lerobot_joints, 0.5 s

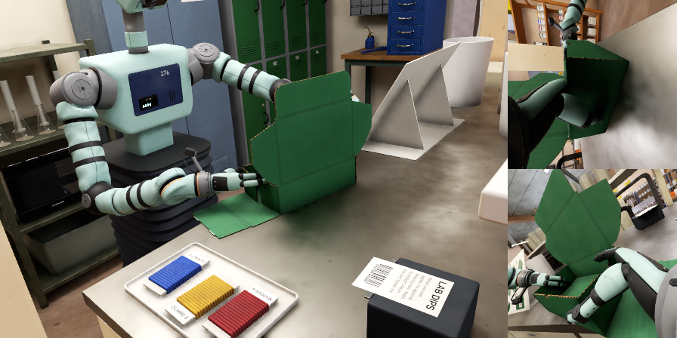R joints 24 14 -8 96 81 -40 43, 554 -65 66, 15 98 -12, 98 -14 11, 81, tips 13 -17 99, 19 94 101, 10 100 100. L joints 61 35 -33 55 121 -73 -88, 652 134 30, 57 -26 -78, 28 95 -12, 4, tips 11 -29 104, 17 -45 103, 3 -46 102. Torso joints 265. Base. Camera 1175 -693 456, -65 65 -39, 73 68 -9
{"right_j1.pos": 23.8, "right_j2.pos": 13.9, "right_j3.pos": -8.2, "right_j4.pos": 95.8, "right_j5.pos": 81.0, "right_j6.pos": -40.3, "right_j7.pos": 42.6, "right_grip.pos": 100, "right_thumb_x.pos": 12.8, "right_thumb_y.pos": -17.1, "right_thumb_z.pos": 99.2, "right_index_x.pos": 18.5, "right_index_y.pos": 93.6, "right_index_z.pos": 101.0, "right_middle_x.pos": 10.3, "right_middle_y.pos": 99.6, "right_middle_z.pos": 99.6, "left_j1.pos": 61.2, "left_j2.pos": 34.5, "left_j3.pos": -32.9, "left_j4.pos": 55.1, "left_j5.pos": 120.9, "left_j6.pos": -73.1, "left_j7.pos": -88.1, "left_grip.pos": 5, "left_thumb_x.pos": 11.3, "left_thumb_y.pos": -28.6, "left_thumb_z.pos": 104.3, "left_index_x.pos": 17.3, "left_index_y.pos": -44.7, "left_index_z.pos": 103.5, "left_middle_x.pos": 3.3, "left_middle_y.pos": -46.5, "left_middle_z.pos": 102.5, "t1.pos": 265.3, "forward.pos": 0.0, "left.pos": 0.0, "turn_left.pos": 0.0}

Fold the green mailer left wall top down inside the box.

{"right_j1.pos": 24.0, "right_j2.pos": 13.4, "right_j3.pos": -8.2, "right_j4.pos": 95.3, "right_j5.pos": 80.4, "right_j6.pos": -39.7, "right_j7.pos": 42.4, "right_grip.pos": 100, "right_thumb_x.pos": 12.8, "right_thumb_y.pos": -19.5, "right_thumb_z.pos": 98.1, "right_index_x.pos": 17.5, "right_index_y.pos": 98.4, "right_index_z.pos": 98.8, "right_middle_x.pos": 1.8, "right_middle_y.pos": 97.2, "right_middle_z.pos": 100.6, "left_j1.pos": 59.9, "left_j2.pos": 34.8, "left_j3.pos": -33.1, "left_j4.pos": 57.7, "left_j5.pos": 117.7, "left_j6.pos": -70.0, "left_j7.pos": -88.9, "left_grip.pos": 0, "left_thumb_x.pos": 12.1, "left_thumb_y.pos": -36.3, "left_thumb_z.pos": 102.2, "left_index_x.pos": 17.3, "left_index_y.pos": -42.6, "left_index_z.pos": 102.6, "left_middle_x.pos": 3.3, "left_middle_y.pos": -45.5, "left_middle_z.pos": 102.4, "t1.pos": 264.0, "forward.pos": 0.1, "left.pos": 0.0, "turn_left.pos": 0.0}
